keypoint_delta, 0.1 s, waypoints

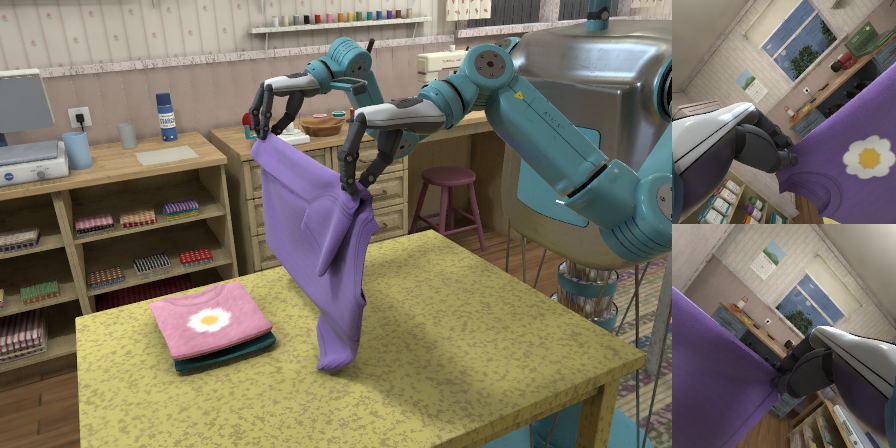R -142 219 985, -46 86 -22, -78 -51 -37, 0, tips 15 36 125, 21 50 125, 6 50 126. L 12 218 661, -45 87 -22, 78 50 37, 0, tips 15 -36 125, 22 -50 126, 4 -51 126. Base. Camera 547, -2 38 92, 100 5 0

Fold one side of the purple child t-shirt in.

R509510504504501502503502502t504532485i498480490m499491495 L510510505507504502500500499t504467484i497521490m501511494 B500500500
